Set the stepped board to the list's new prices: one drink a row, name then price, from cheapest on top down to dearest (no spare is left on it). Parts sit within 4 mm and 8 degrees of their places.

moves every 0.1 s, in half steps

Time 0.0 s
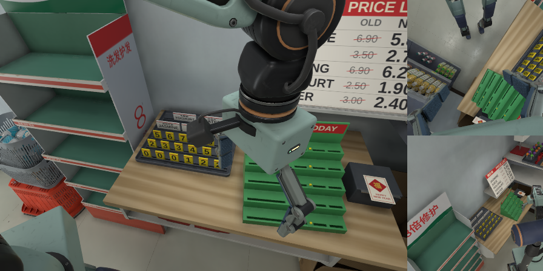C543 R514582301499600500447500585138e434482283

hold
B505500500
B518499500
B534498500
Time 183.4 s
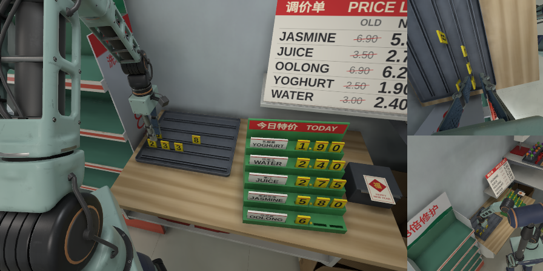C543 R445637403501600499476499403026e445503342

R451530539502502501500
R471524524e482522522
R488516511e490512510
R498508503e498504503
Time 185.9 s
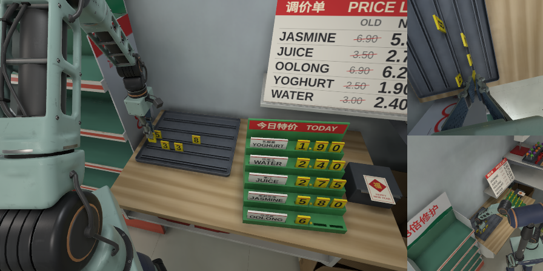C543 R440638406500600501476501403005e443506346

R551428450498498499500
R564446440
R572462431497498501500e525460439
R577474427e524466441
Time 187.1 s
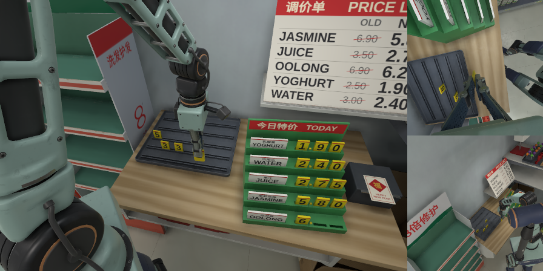C543 R490620362500600501480501402005e458486310

R591498439
R593500443498498499500
R594504446
R599506449498498499500
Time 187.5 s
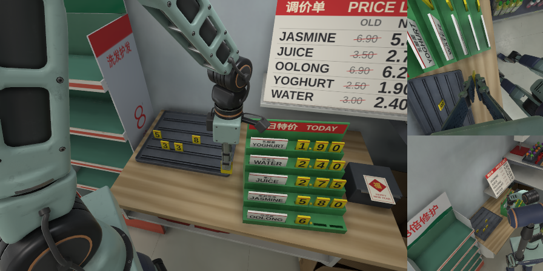C543 R511621349499600500482500402005e465487307

R599508452
R598510454499498497500
R598512456e547522506
R600514457499498497500e551526506
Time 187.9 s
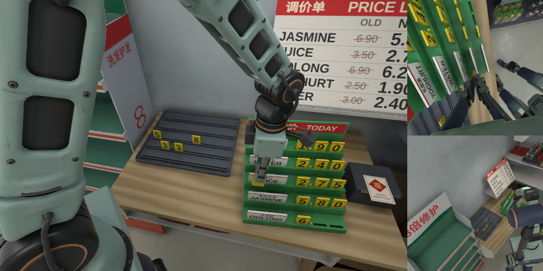C543 R532623339499600500483500401005e476491308

R600514457e558528501
R598514456e558530497
R597514458501498498500e559534495
R597518458
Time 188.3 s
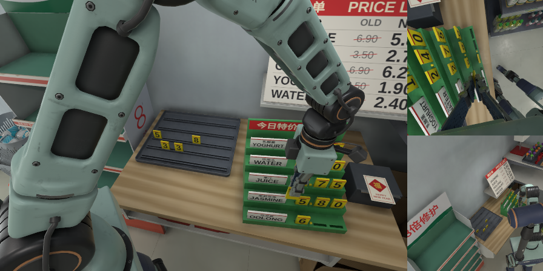C543 R554626330499600500485500401005e489498307

R597526458499498497500
R587544463
R572558470
R547562481
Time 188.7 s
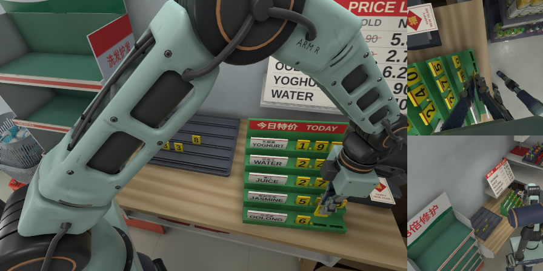C543 R572637322499600500485500401005e504510306

R523558492501498498500
R509540497
R503522499
R500510500
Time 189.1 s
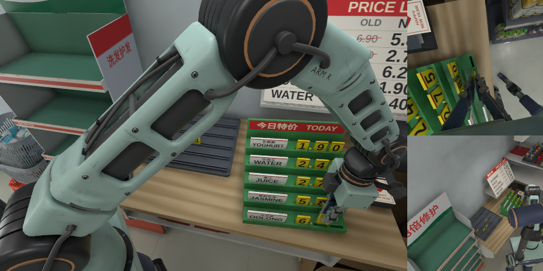C543 R574644321500600500486500401005e510516305

R500506500
hold
R500502500
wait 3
R499502502
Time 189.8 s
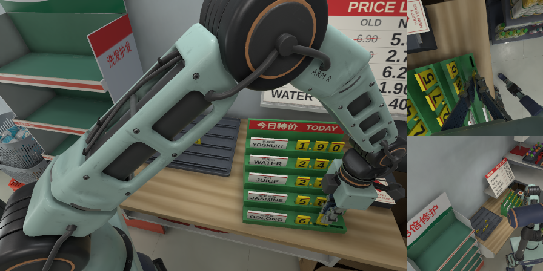C543 R574645321500600500486500401005e510516305

R499506502
R497510501
R498512499e506504492
R500512500e507506490
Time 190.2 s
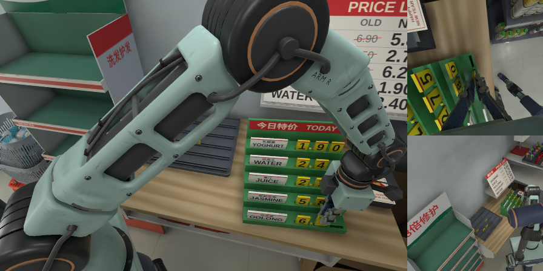C543 R573647321500600500486500401005e511517305

R502512501e506506495
R502510501
R500510500
R500508500
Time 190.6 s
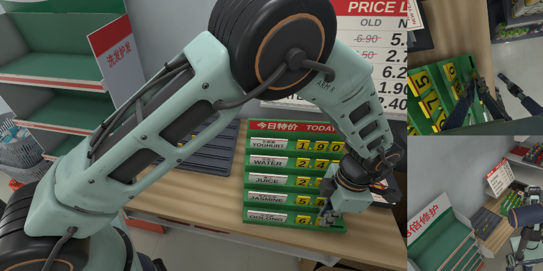C543 R573649321500600500486500401005e512519304

R500504500
hold
hold
R500500500500500500510
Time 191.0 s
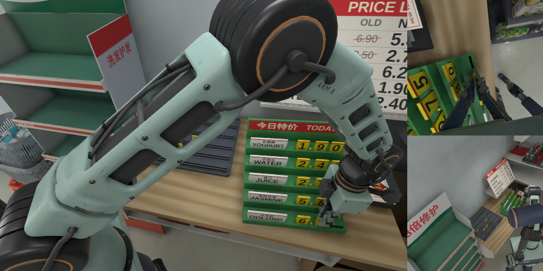C543 R573650321500600500486500401005e512519304

R500500500500500500509
hold
hold
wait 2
R500486500
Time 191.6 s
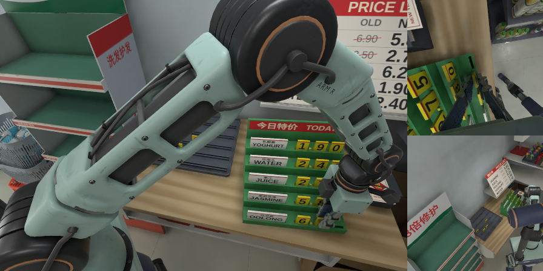C543 R573650321500600500486500401015e512519304

R497468501
R488442506
R476422513
R457418524
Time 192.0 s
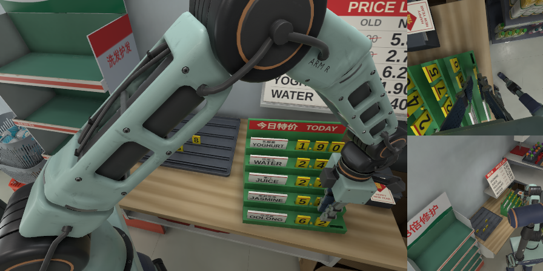C543 R571638323500600501486501401015e506511303

R436426536
R418450545499502502500
R407472550499502502511
R402488554499502502500e440466524
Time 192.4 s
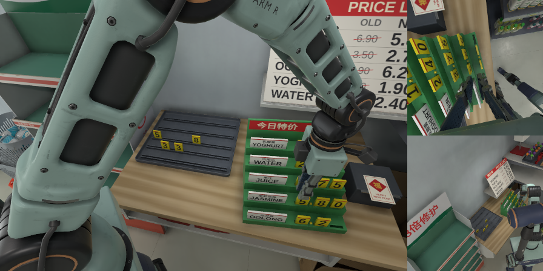C543 R554626332500600500485500401015e492499305

R401494555
R401496555499502502500
R402496556
R403498559502502501500
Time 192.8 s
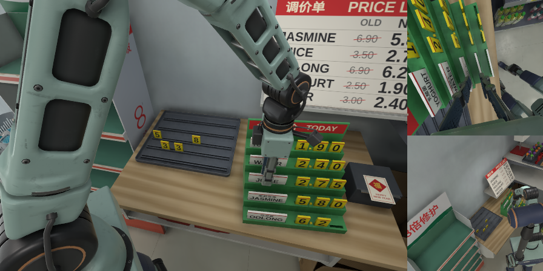C543 R532625344501600500484500401026e480493309

R403500562502504501500
R406500562
R405502563501502503500
R406506566
